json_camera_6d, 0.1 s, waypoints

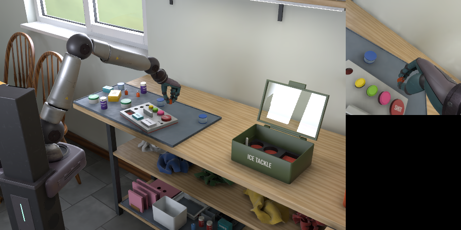R -12 -72 1918, 3 89 45, 77 -31 56, 10, tips 15 33 124, 23 58 126, 7 58 125, -10 41 58, -21 41 53. Base. Camera 879, -2 -90 -44
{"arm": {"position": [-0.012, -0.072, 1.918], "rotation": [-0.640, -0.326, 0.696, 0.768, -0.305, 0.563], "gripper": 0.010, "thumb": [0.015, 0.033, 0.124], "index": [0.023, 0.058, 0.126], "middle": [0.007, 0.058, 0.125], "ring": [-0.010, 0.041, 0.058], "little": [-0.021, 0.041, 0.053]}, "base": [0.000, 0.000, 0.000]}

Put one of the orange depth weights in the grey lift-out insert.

{"arm": {"position": [-0.096, -0.091, 1.941], "rotation": [-0.620, -0.334, 0.710, 0.784, -0.293, 0.547], "gripper": 0.000, "thumb": [0.016, 0.045, 0.121], "index": [0.022, 0.052, 0.124], "middle": [0.006, 0.051, 0.123], "ring": [-0.010, 0.041, 0.057], "little": [-0.021, 0.041, 0.052]}, "base": [0.000, 0.000, 0.000]}
